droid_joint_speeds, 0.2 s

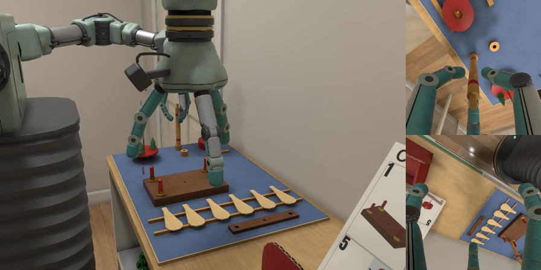R joints -5 124 7 122 -86 87 96, 336 -400 271, 0 0 -100, 0 100 0, 142, tips 0 -82 147, 71 41 147, -71 41 147. L joints 98 42 -104 92 -114 97 -71, 538 250 126, 0 0 -100, 0 -100 0, 30, tips 0 23 146, 20 -12 146, -20 -11 146. Torso joints 368. Base. Camera 179 -814 447, 37 87 -32, 92 -39 0

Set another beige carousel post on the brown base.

[0.00, 0.00, 0.00, 0.00, 0.00, 0.00, 0.00, 0.00, 0.000, 0.000, 0.000, 0.000, 0.000, 0.000, 0.000, 0.000, 0.000, 0.00, 0.00, 0.00, 0.00, 0.00, 0.00, 0.00, 0.85, 0.000, -0.005, 0.000, 0.000, 0.000, 0.000, 0.000, 0.000, 0.000, 0.000, 0.000, 0.000, 0.00]
